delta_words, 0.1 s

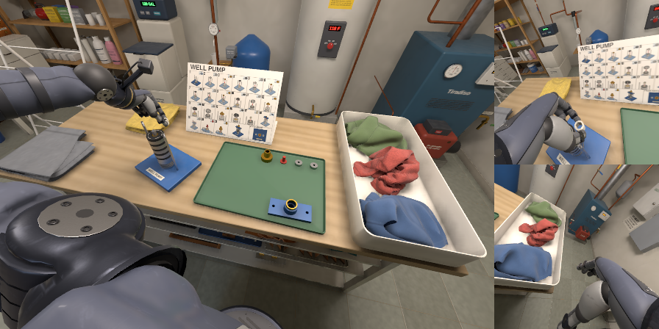R 537 311 107, 0 100 0, 59 0 81, 96, tips 15 -12 123, 21 106 124, 4 106 125, -13 107 122, -28 104 102. L -263 353 522, 36 93 12, 32 0 -95, 7, tips 15 -31 124, 15 -61 125, 7 -45 63, -10 -43 56, -22 -42 51. Base. Head 36 47. Camera 585, 0 73 68, 100 0 0

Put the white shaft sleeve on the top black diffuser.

R right 0 L left 37 away 2 ccw 5 close 7t501489497i502511496m500500500r500501500l500500500 B500500500 E500500
